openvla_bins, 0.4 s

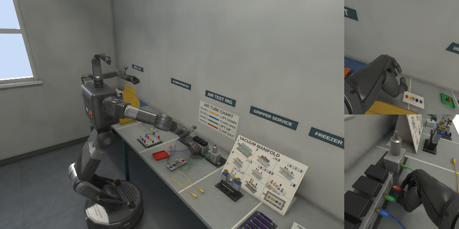R 200 300 1506, 24 66 72, 61 47 -64, 0, tips 17 35 106, 19 55 108, 7 45 63, -10 44 55, -22 43 50. L -352 -319 2013, 69 73 -1, -40 37 -84, 7, tips 18 -31 107, 18 -63 108, 6 -43 74, -10 -41 66, -21 -39 60. Base. Camera 924, 3 -91 -41

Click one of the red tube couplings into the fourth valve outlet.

130 128 129 128 128 128 0 128 128 128 128 128 128 128 128 128 128 128 128 128 128 128 128 128 128 128 128 128 21 128 128 128 128 128 128 128 128 128 128 128 128 128 128 128 128 128 128
